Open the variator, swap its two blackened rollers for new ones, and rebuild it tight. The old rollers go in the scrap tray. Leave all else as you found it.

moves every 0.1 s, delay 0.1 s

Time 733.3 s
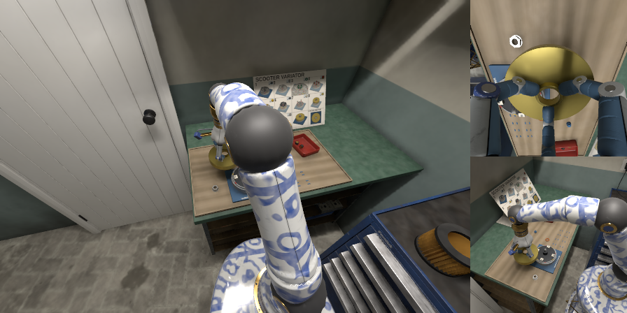C546 R487628373500600501528499596032t500477632i521512632m478512632e505543298 E492547

R542497475
R540504476
R530513482
R518519489499500500500
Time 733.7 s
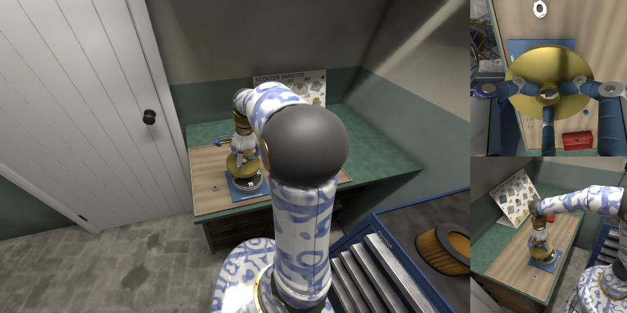C546 R504628363500600501528499596032t500477632i521512632m478512632e516537288 E492547

R508514495
R503504498
hold
hold
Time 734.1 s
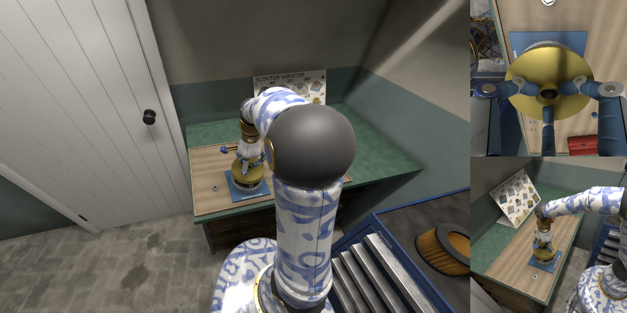C546 R508633361500600500528500596032t500477632i521512632m478512632e517536287 E492547

R500505499
R500511499
R499513499
R500511499
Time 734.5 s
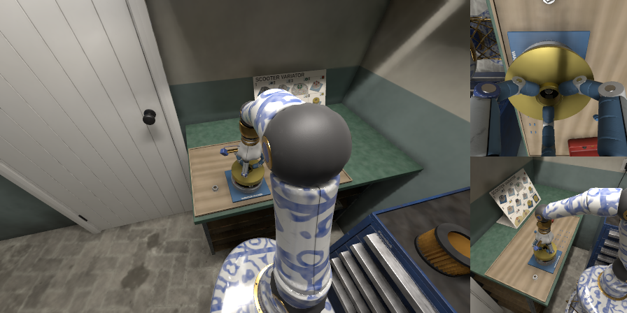C546 R508636361500600500528500596032t500477632i521512632m478512632e517537288 E492547

R500506500e494501502
hold
hold
Ri467484469m533482469
